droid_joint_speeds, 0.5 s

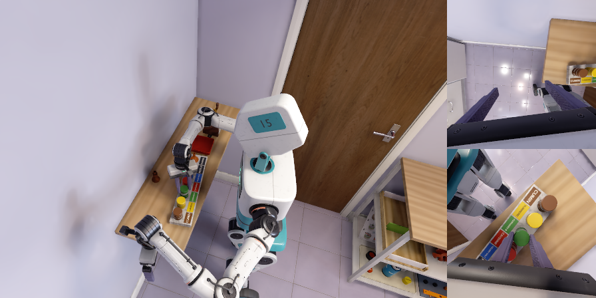R joints 86 24 -78 104 -87 95 -36, 402 -38 89, -5 11 -99, 90 43 0, 42. L joints 117 62 -92 93 104 -111 33, 441 370 234, 0 0 -100, 0 -100 0, 128. Torso joints 385. Base. Camera 258 752 1335, -2 -65 -76, -99 -7 9

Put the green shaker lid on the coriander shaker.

[-0.04, 0.01, -0.02, 0.01, -0.04, -0.04, -0.01, 0.54, 0.00, 0.00, 0.00, 0.00, 0.00, 0.00, 0.00, 0.00, 0.000, 0.000, 0.000, 0.000]
